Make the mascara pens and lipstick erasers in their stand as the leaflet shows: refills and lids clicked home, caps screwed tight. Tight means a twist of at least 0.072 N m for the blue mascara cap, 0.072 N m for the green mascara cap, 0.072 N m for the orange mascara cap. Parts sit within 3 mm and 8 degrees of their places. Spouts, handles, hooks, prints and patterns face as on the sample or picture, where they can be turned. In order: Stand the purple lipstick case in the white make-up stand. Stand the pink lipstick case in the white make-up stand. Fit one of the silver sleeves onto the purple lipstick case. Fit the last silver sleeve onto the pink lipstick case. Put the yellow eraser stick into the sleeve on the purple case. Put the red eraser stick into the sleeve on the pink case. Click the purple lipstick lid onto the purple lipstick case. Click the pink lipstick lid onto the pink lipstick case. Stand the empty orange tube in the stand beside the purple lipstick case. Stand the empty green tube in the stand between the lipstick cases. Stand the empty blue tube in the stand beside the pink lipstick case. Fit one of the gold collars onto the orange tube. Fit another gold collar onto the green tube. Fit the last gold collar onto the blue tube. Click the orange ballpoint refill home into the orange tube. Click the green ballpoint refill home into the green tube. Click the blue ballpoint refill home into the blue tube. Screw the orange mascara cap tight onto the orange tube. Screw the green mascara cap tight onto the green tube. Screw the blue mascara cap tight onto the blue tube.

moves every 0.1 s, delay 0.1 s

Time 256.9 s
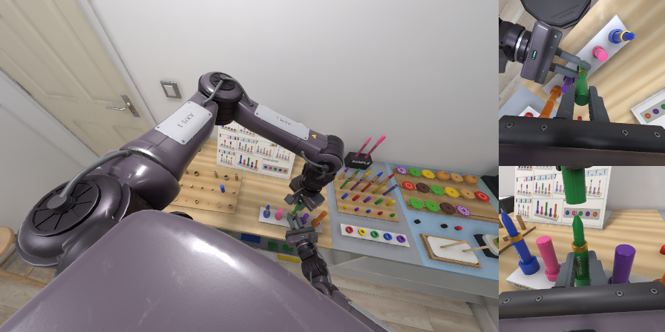C553 R545677318483522596599500517018e594611211 L546650316500600500449500586019e481553335 E534553

hold
hold
hold
L499501500
L499504500
L499511500
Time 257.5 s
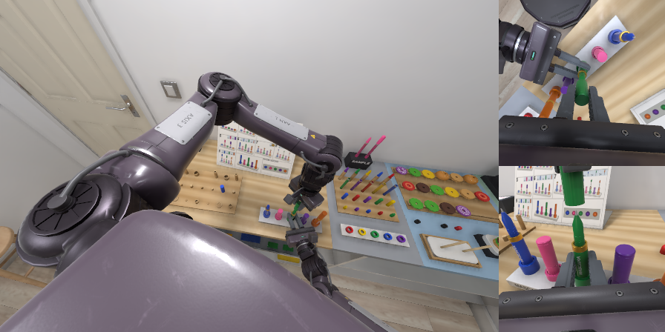C553 R545677318483522596599500517018e594611211 L546651316500600500449500586019e481553335 E534553

L499517499
L499517499
L499515499
L500512500
L499509499500504499500
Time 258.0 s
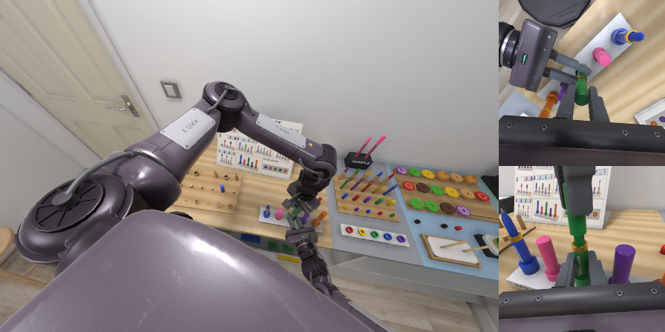C553 R545677318483522596599500517018e594611211 L546659316500600500449500586019e482557334 E534553

L499505499500523499500
L499502499500543499500e507486498
L499502499500553500500
L499502499500556500500
L499502499500556499500e510484495
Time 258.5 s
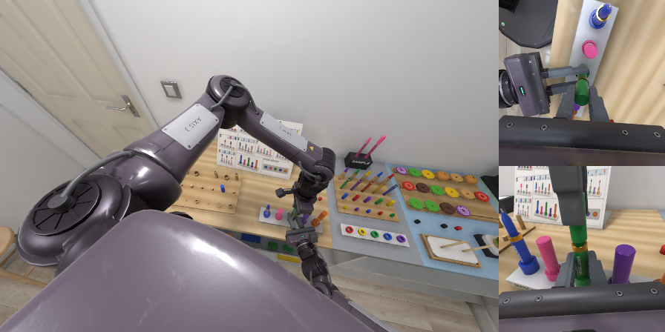C553 R545677318483522596599500517018e594611211 L546661317500600500511500599019e485554334 E534553

L499502499500556499500
L499502499500556499500
L499502499500556500500
L499502499500556500500
L498502499500556499500e506495496
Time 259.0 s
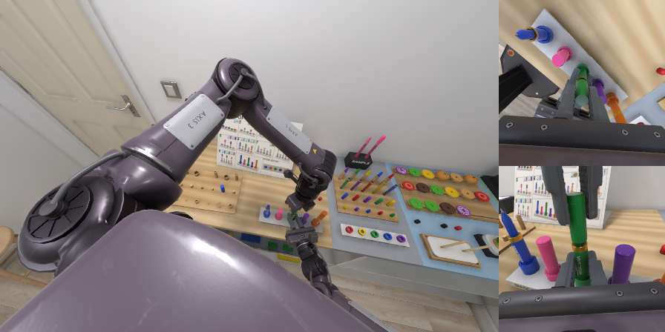C553 R545677318483522596599500517018e594611211 L546661317500600500591500540019e490545331 E534553

L498502499500555499500e502502499
L498502499500556500500e501505500
L499502499499556500500e501505500
L499502499499556499500e500501500
L498502499499555499500e500501500
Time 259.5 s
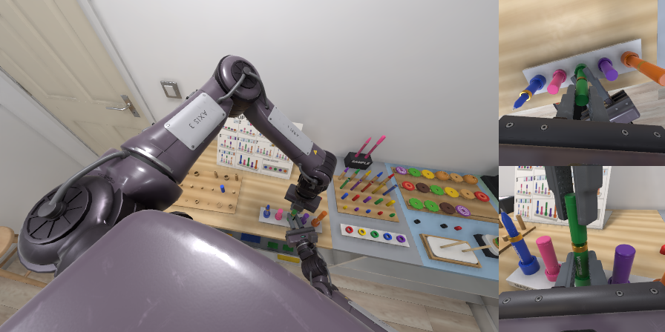C553 R545677318483522596599500517018e594611211 L546661317500600500581500441019e491544331 E534553

L498502499500555499500e502503499
L499502499500556500500e501503500
L499502499500556500500e501503500
L498502499499556499500e499504501
L498502499499556499500e499504501
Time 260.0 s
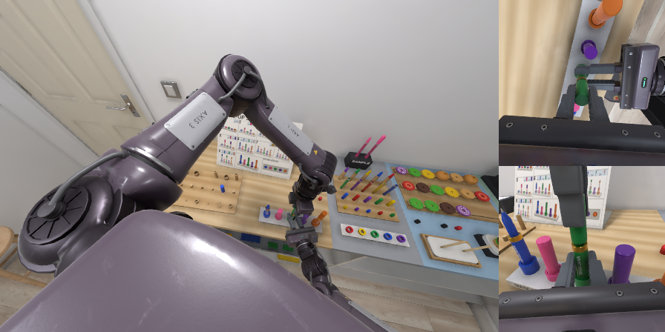C553 R545677318483522596599500517018e594611211 L546661317500600501490501401019e491544330 E534553

L498502499499556499500e503501498
L499502499500555500500e502501499
L499502499500555500500e501504500
L499502499499552500513e501502500
L498502500499533500500
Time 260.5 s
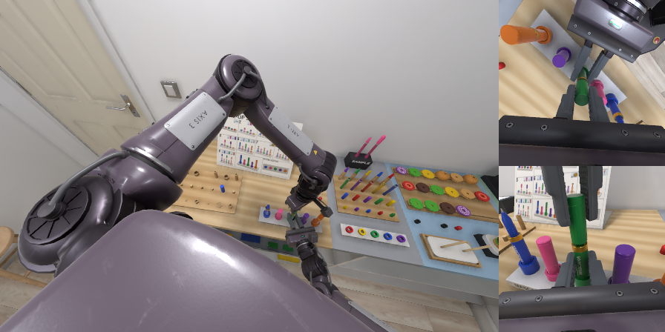C553 R545677318483522596599500517018e594611211 L546661316500600501409500458019e491544330 E534553

L498502499500512500500
hold
hold
hold
L499499500500477500500
L500499500500454500500
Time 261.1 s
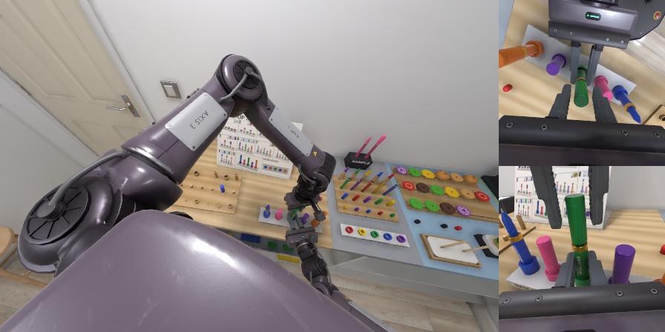C553 R545677318483522596599500517018e594611211 L546662316500600500403500477032e491543330 E534553

L499499500500445500500
L499499499500445500500
L499500499501445501500
L499500499501445501500
L499499499500445500500
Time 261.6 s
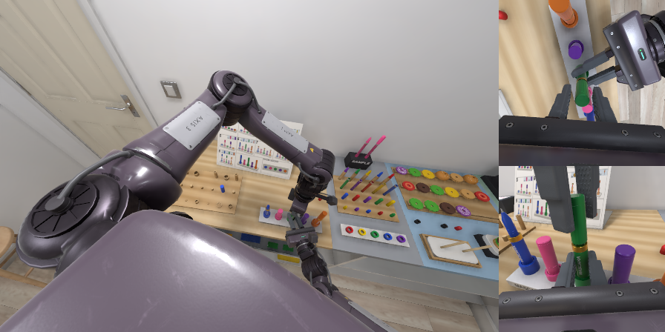C553 R545677318483522596599500517018e594611211 L546662316500600500464500407032e486553333 E534553

L499499499500445500500
L499500499500445501500e497514500
L500500499500445501500
L500499499501445500500
L499499500501445500500
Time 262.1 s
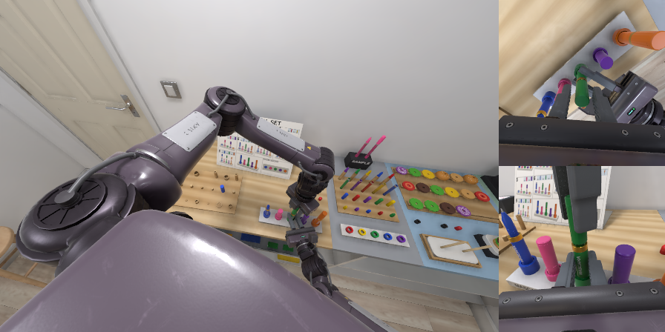C553 R545677318483522596599500517018e594611211 L546662316500600500563500422032e482561334 E534553

L499499499500446501500
L499500499500445501500
L499500499500445500500e500505499
L499499499501445500500e500500500
L500499499500445501500e503500499
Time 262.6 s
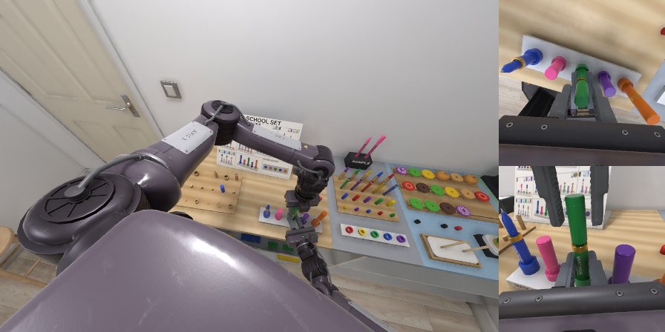C553 R545677318483522596599500517018e594611211 L546662316500600500599500516032e479568334 E534553

L499500499500445501500e502501499
L499499499500445500500e501499500
L499499499500445500500e500500500
L499499499500445501500e502500499
L499500499500448501500e502501499
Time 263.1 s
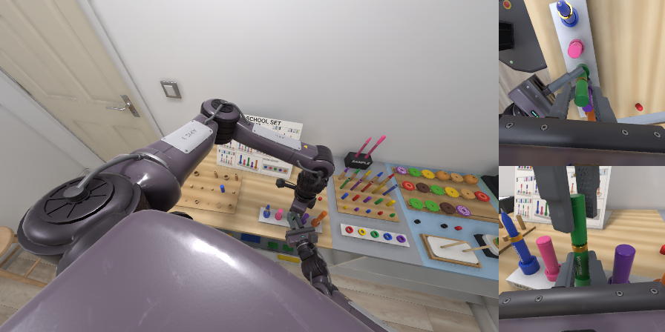C553 R545677318483522596599500517018e594611211 L546662316500600500537500593032e479568334 E534553

L499500499500468500500
L499499499500489500500
L499499499
L500499499500500500485
hold
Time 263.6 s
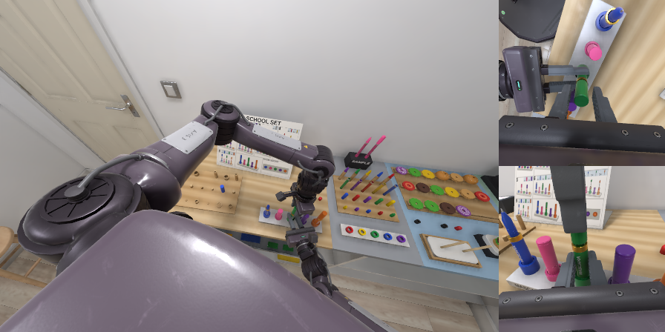C553 R545677318483522596599500517018e594611211 L546662316500600500487500599032e479568334 E534553

hold
hold
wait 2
L499500500500500500496
hold
L499500500500504500500
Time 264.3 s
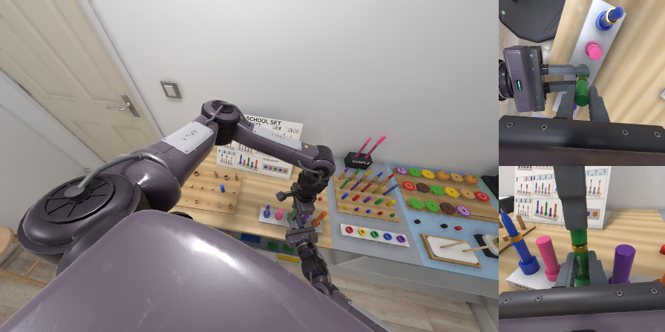C553 R545677318483522596599500517018e594611211 L546662316500600500488500599019e479568334 E534553

L499500499500523500500
L499500499500544499500
L499500499500553499500e505485501
L499500499500555499500
L499500499500555499500
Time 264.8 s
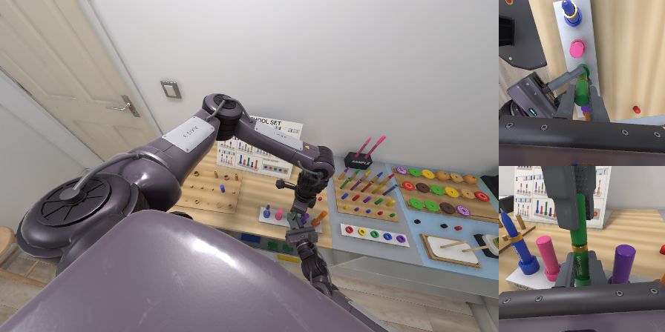C553 R545677318483522596599500517018e594611211 L546662316500600500550500586019e481564334 E534553

L499500499500555499500e508484499
L499500500500556499500
L499500500500556499500
L499500500500555499500
L499500500500554499500e510484497
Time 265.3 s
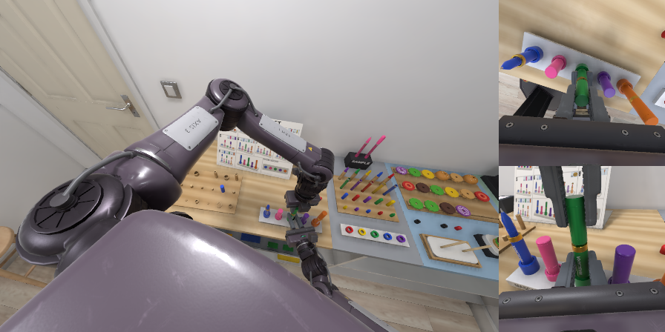C553 R545677318483522596599500517018e594611211 L546662316500600500600500499019e484556334 E534553

L499500499501555499500
L499500499501555499500
L499500500500555500500
L499500500500555500500
L499500500500555499500e506491496
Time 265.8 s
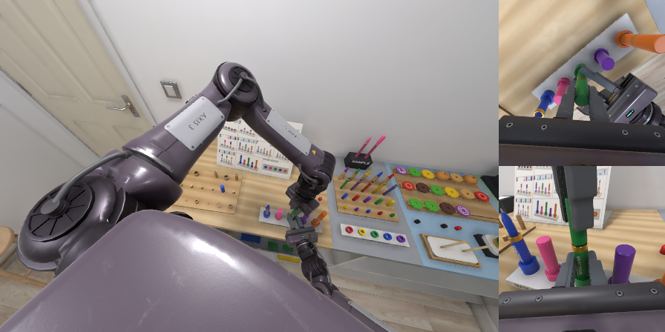C553 R545677318483522596599500517018e594611211 L546662316500600500549500413019e489547332 E534553

L499500499500555499500e500499500
L499500499499555499500e500500500
L499500499499555499500e503499498
L499500499499555499500e502502499
L499500499500555500500e501504500
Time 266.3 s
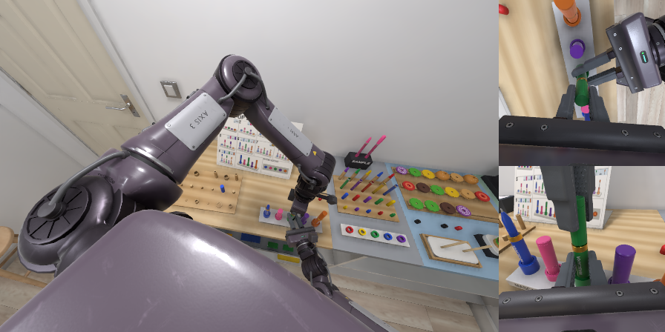C553 R545677318483522596599500517018e594611211 L546662316500600501450501414019e491544330 E534553

L499500499499555500500e499503501
L499500499499551499513e500503500
L499500499499532500500
L499500499500511500500
L499500499500502500500
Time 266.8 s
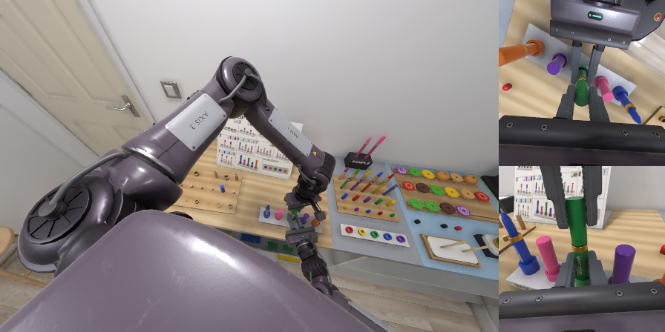C553 R545677318483522596599500517018e594611211 L546663316500600500403500476019e491544330 E534553

hold
hold
hold
hold
L499499499500476500500
L499499499500453500500
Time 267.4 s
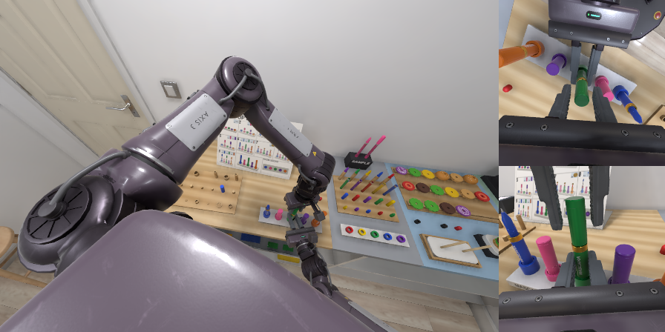C553 R545677318483521596599500517018e594611211 L546663316500600500404500472032e491544330 E534553

L498500500500446501500
L499499500501445501500
L500499499501445500500
L500499499501445500500
L499500499500445500500
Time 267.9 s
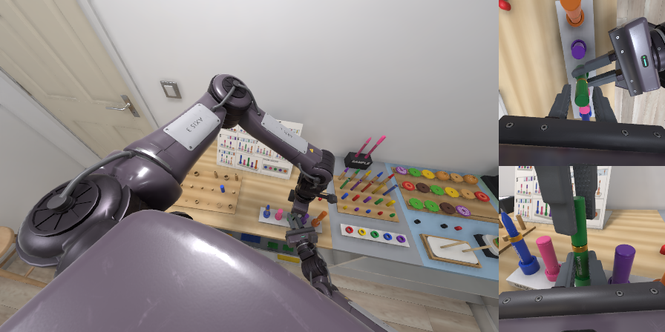C553 R545677318483522596599500517018e594611211 L546663316500600500464500407032e486553333 E534553

L499500499500445500500
L499499500500445501500
L499499499500445501500
L499499499501445501500
L499500499501445500500
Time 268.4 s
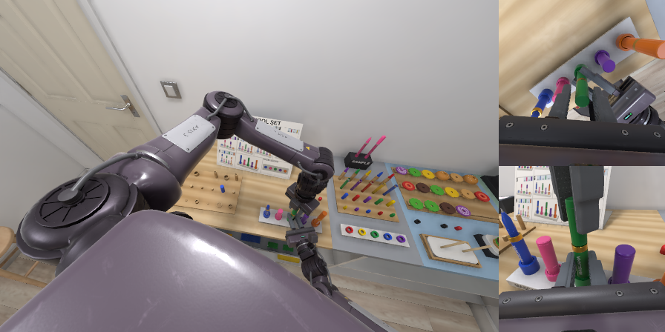C553 R545677318483522596599500517018e594611211 L546663316500600500571500429032e481563334 E534553

L500500499500445500500e496512499
L499499499500445500500
L500499500500445501500e501502499
L499500499500445501500e503499499
L500499499501445501500e501498500
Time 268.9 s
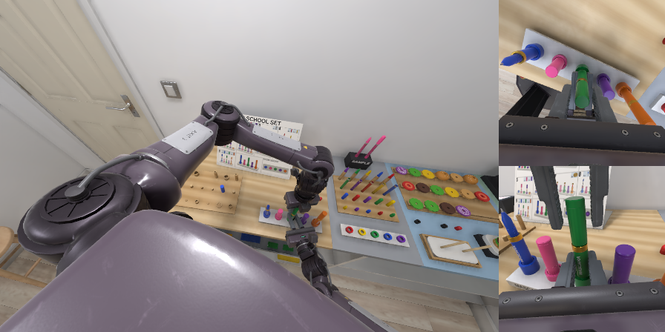C553 R545677318483522596599500517018e594611211 L546663317500600500597500526032e479568334 E534553

L499500498500445501500e500500500
L499499499500445500500e501500500
L499499499500445500500e499501500
L499499499500445501500e502500499
L499499499500449501500
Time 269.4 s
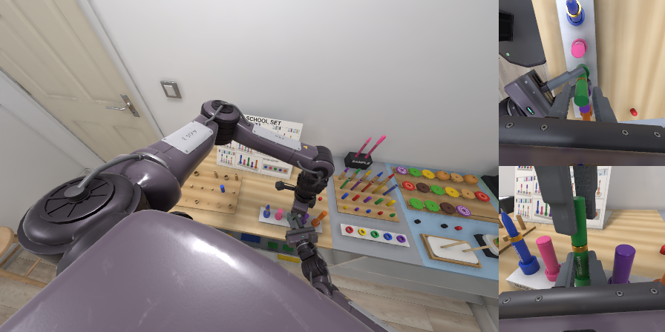C553 R545677318483522596599500517018e594611211 L546662316500600500536500593032e479568334 E534553

L499499500500468500500
L499500500
hold
L499499499500500500484
L499499499
hold
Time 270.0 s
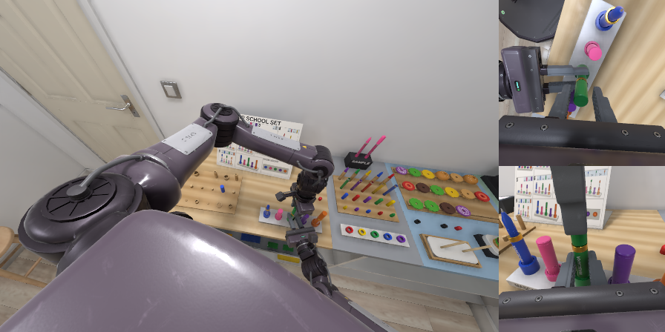C553 R545677318483522596599500517018e594611211 L546663316500600500488500599032e479570334 E534553

hold
hold
hold
L499499499501504500500
L499499499501523500496
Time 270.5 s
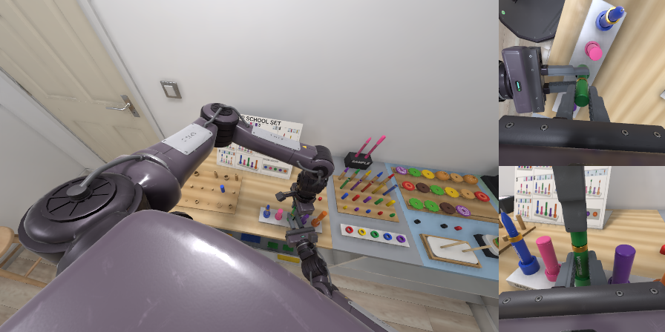C553 R545677318483522596599500517018e594611211 L546663316500600500488500599019e479570334 E534553

L499500499500544500500e506487501
L499500499500553500500
L499500499500555499500
L499500499500555499500e507485500
L499500499500555500500
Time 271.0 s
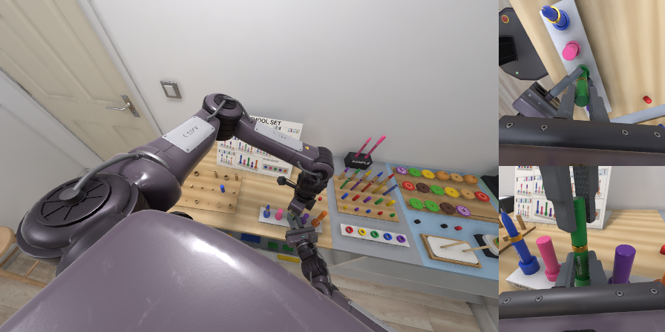C553 R545677318483522596599500517018e594611211 L546663316500600500568500574019e481564334 E534553

L499500499500555500500
L499500499500555500500
L499500499500555499500e508484498
L499500499499555499500
L499500499500555500500
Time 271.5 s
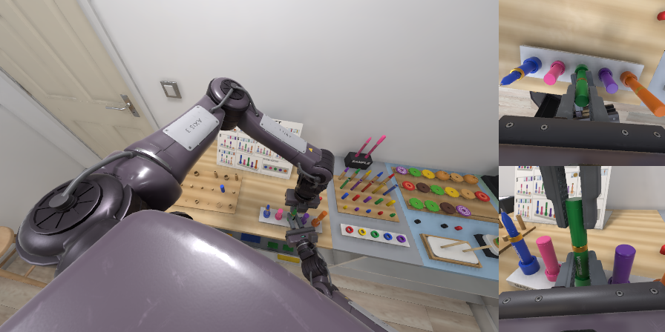C553 R545677318483522596599500517018e594611211 L546662316500600500598500478019e485555334 E534553

L499500499500555500500
L499500499500555500500e512481494
L499500499500555499500
L499500499500555499500e508489495
L499500499500555500500e502497499
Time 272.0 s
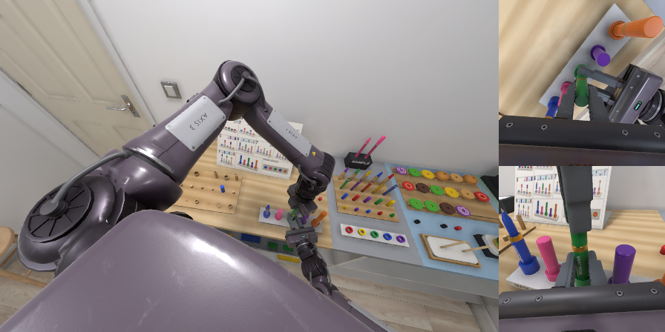C553 R545678318483521596599500517018e593611211 L546663316500600500530500405019e490546331 E534553

L499499499499555500500e500501500
L499499499499556499500e500502500
L499500499499556499500e500499500
L500500499499555499500e503499498
L499500499499555500500e502502499
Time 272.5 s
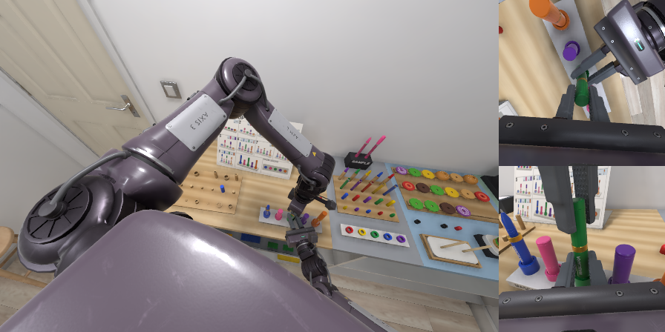C553 R545677318484522596599500517018e594611211 L546663316500600501433501426019e491545330 E534553

L499500499499552500500
L498500499499533500500
hold
hold
L499499499
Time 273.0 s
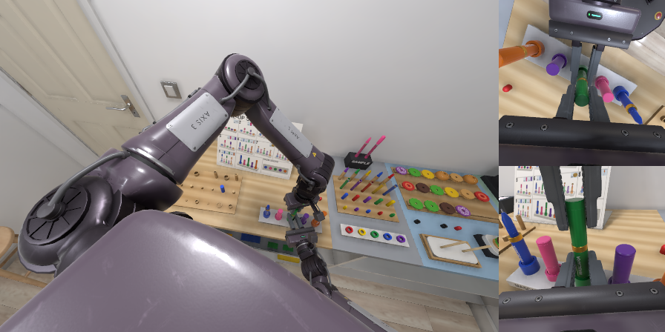C553 R545678318483522596599500517018e593612211 L546663316500600500403500476019e492543330 E534553

R500500499500499500516 L499499499500500500513
hold
hold
hold
hold
hold
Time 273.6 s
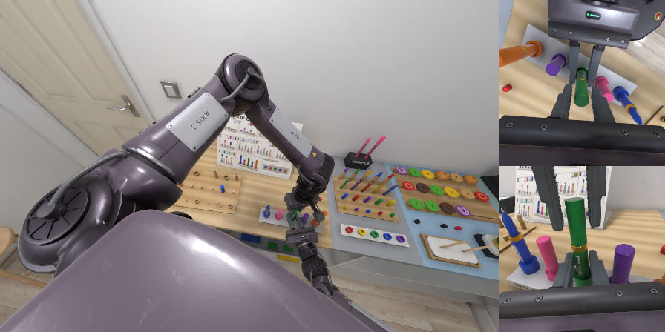C553 R545678318483522596598500518029e594611211 L546663316500600500403500476032e492543330 E534553

R499499499
R499499495 L499495500
R500499489 L499490500
R501499481 L499483499
R500499476 L498477499500499500500
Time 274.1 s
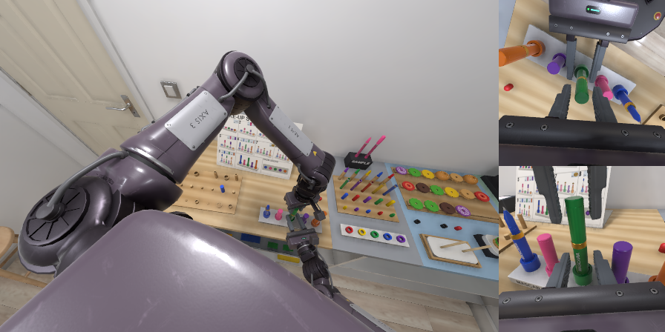C553 R546678316483522596598500518034e594611209 L546662316500600500403500476032e492542330 E534553

R491499479 L491479503500492500500
R480499487 L481485507500484500500
R472499496 L468493514500475501500
R469500500 L457499520500468501500
R469500503 L451503522500465500500e449514517
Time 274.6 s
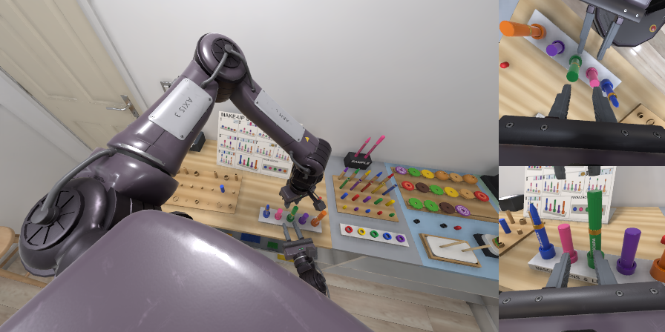C553 R541678308483521596598500518034e593612206 L540653319500600500408500460032e481536334 E534553

R469500504 L450505522500465500500e442521515
R471500504500501500500 L450507522500465500500e438526510
R476499504 L450508522500465500500e441521503
R483499503 L450509521500465501500e445521497
R490499502 L452509521501465501500
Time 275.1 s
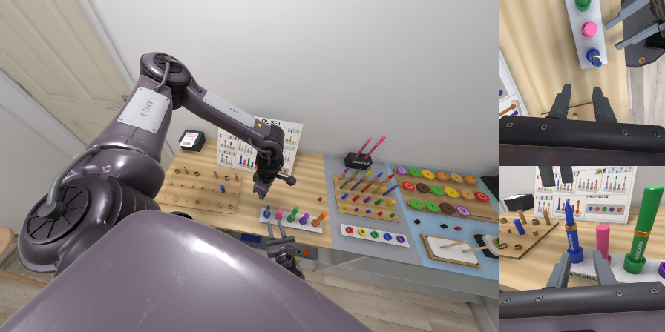C553 R524678309483522596599500517034e584618209 L512656332501600500459500409032e450546339 E534553

R495499500 L451509521501466501500
L452510521500466500500
L452512522500465500500
L454513521500465500500
L456515519500465501500
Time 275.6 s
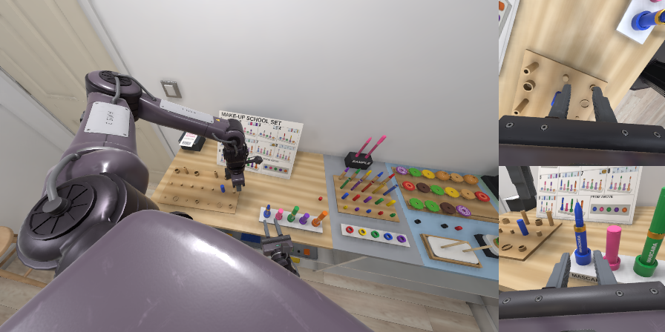C553 R521677310483522596599500517034e583618210 L485661344501600500524500403032e423552333 E534553

L462517517500466501500
L472519512501466501500
L481519508501466500500
L491515503500472500500
L497510500500479500500
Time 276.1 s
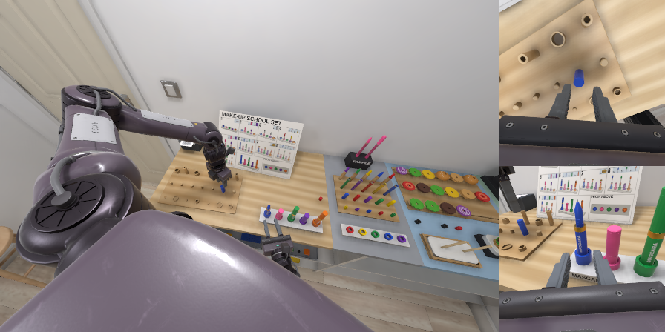C553 R522677310483522596599500517034e583618209 L466671353500600500579500438032e413556327 E534553

L500504499501489500500
hold
hold
hold
hold
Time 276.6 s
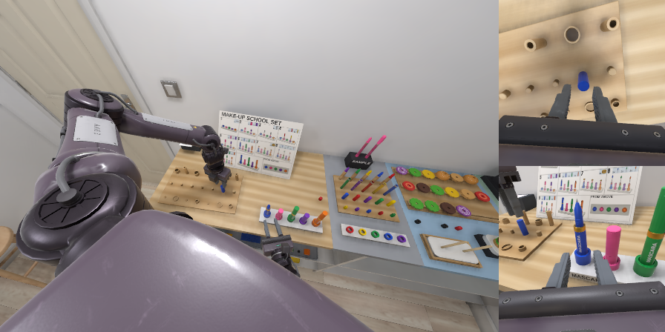C553 R521677310483522596599500517034e583618210 L465674353500600500589500455032e414557327 E534553

hold
L501499499
L502499498
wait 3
R499499506 L500504499
R498499514 L500510499
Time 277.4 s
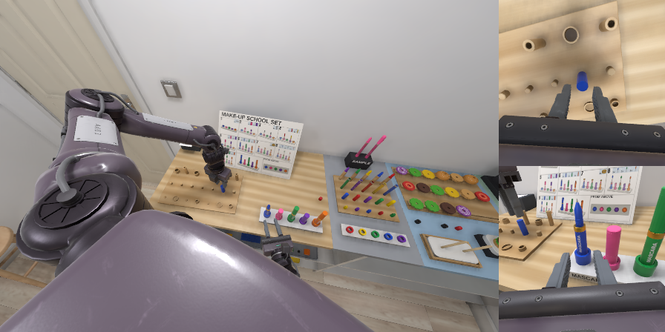C553 R521677310483522596599500517034e583618210 L466674353500600500589500455032e414557327 E534553

R497499522 L501516500
R496500525 L501519500
R497499520 L501516499
R498499512 L500510499500500500500
R499499505
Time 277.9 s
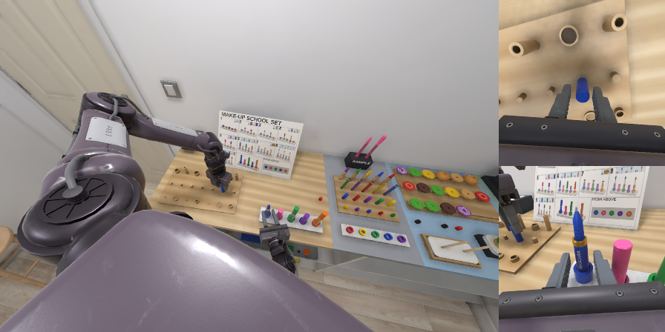C553 R520677321483522596599500517034e579619216 L466683353500600500589500455032e418561328 E534553

hold
hold
R500499499500500500466 L501499499500500500484
hold
hold
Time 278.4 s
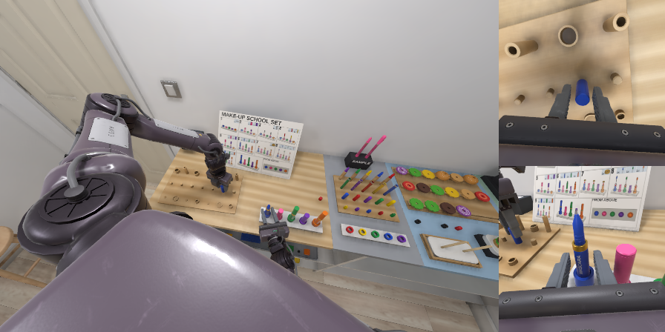C553 R519677323484522596599500517034e578619217 L466684353500600500589500455032e418561329 E534553

hold
hold
hold
hold
hold
L500496498500500500496
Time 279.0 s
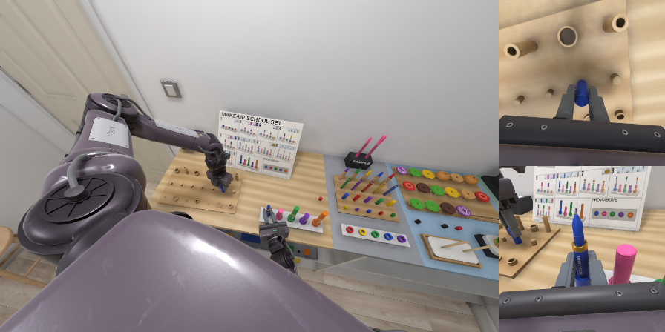C553 R519677323483522596599500517018e578619217 L466684353500600500589500455019e418561329 E534553

L500493498
L500487499
L501482498500498500500
L508477495500490500500
L515474490500480501500
